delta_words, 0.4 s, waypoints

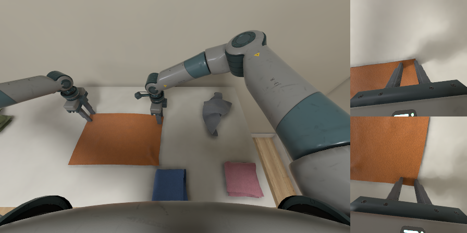R -84 650 436, 0 100 0, 9 0 100, 40. L -484 650 453, 0 100 0, 0 0 100, 40. Base. Head 0 55. Camera 1486, 0 82 57, 100 0 0

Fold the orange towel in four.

R left 1 down 2 tipaway 0 close 10 L down 4 tipaway 0 close 10 B500500500 E500500
